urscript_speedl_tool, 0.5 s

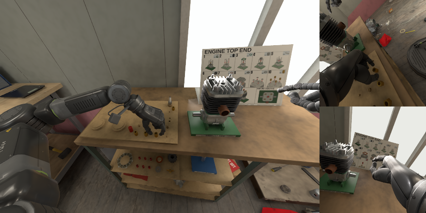R 359 232 233, -32 82 47, 30 -38 87, 0, tips 33 78 94, 29 110 121, 5 40 64, -10 38 59, -22 37 55. L -46 374 279, 0 100 0, -99 0 15, 16, tips 15 -25 125, 15 -68 125, 6 -44 74, -10 -40 66, -21 -39 60. Base. Head 25 30. Camera 410, -5 64 77, 100 8 0

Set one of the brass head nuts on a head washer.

speedl(in_tool([0.000, 0.000, 0.000, 0.00, 0.00, 0.00]), a=5) # right
rq_move(255) # right
set_thumb([0.000, 0.000, 0.000]) # right
set_index([0.000, 0.000, 0.000]) # right
set_middle([0.000, 0.000, 0.000]) # right
set_ring([0.000, 0.000, 0.000]) # right
set_little([0.000, 0.000, 0.000]) # right
speedl(in_tool([0.000, 0.001, 0.008, 0.00, 0.00, 0.00]), a=5) # left
rq_move(233) # left
set_thumb([0.000, -0.012, 0.001]) # left
set_index([0.000, 0.011, 0.000]) # left
set_middle([0.000, 0.000, 0.000]) # left
set_ring([0.000, 0.000, 0.000]) # left
set_little([0.000, 0.000, 0.000]) # left
set_base([0.000, 0.000, 0.000])
set_head([0.00, 0.00])
